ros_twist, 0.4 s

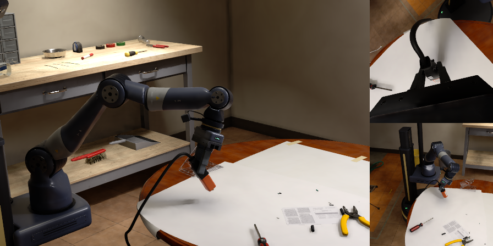R 302 -497 866, -41 6 -91, 30 95 -7, 31. Camera -827 -1722 1503, 64 72 -28, 74 -67 -4

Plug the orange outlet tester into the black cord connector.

twist: {linear: {x: 0.033, y: -0.071, z: -0.024}, angular: {x: -0.33, y: -0.66, z: -0.90}}
gripper: {position: 0.000}
